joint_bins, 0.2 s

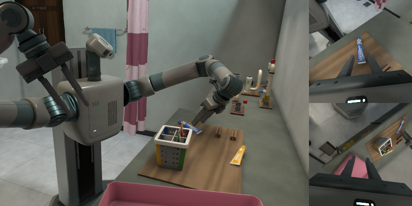R joints 133 71 -78 112 -54 101 -103, 428 -343 269, 32 38 -87, 28 84 47, 42. L joints 119 38 -114 93 -45 112 -139, 486 272 66, -57 12 -81, 21 98 0, 50. Torso joints 425. Base. Camera 980 -692 486, -59 75 -30, 77 63 4

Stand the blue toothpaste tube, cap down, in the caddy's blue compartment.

128 128 128 128 128 128 128 84 124 128 124 131 125 121 127 100 129 128 128 128
